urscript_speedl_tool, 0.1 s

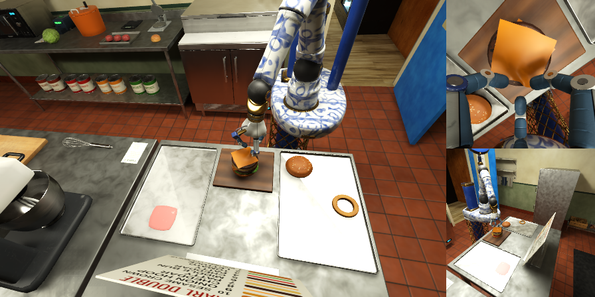R 44 642 544, -11 99 -9, -14 7 99, 32, tips 0 -27 132, 20 11 130, -20 11 130. Base. Camera 755, -8 75 65, 99 10 0

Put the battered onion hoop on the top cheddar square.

speedl(in_tool([0.014, -0.011, -0.110, 0.21, 0.26, 0.01]), a=5)
rq_move(174)
set_thumb([0.000, 0.000, 0.000])
set_index([-0.010, -0.009, -0.011])
set_middle([0.000, 0.000, 0.000])
set_base([0.000, 0.000, 0.00])
